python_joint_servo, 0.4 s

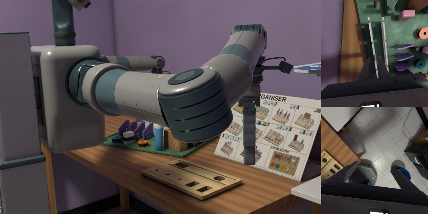R joints 79 93 -60 132 -77 103 -100, 349 -480 972, 0 0 -100, -63 -78 0, 128. L joints 84 56 -86 55 88 -88 -62, 673 618 832, 0 0 -100, -87 -50 0, 24. Torso joints 616. Base. Camera -253 -1192 1269, 45 87 -20, 88 -47 -4
right.servo_j([1.386, 1.627, -1.055, 2.310, -1.341, 1.802, -1.751])
right.gripper.move(0.128)
left.servo_j([1.470, 0.982, -1.493, 0.958, 1.533, -1.529, -1.074])
left.gripper.move(0.024)
torso.move(0.616)
base.move(0.000, 0.000, 0.000)

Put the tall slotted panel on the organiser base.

left.servo_j([1.464, 0.984, -1.491, 0.965, 1.530, -1.522, -1.068])
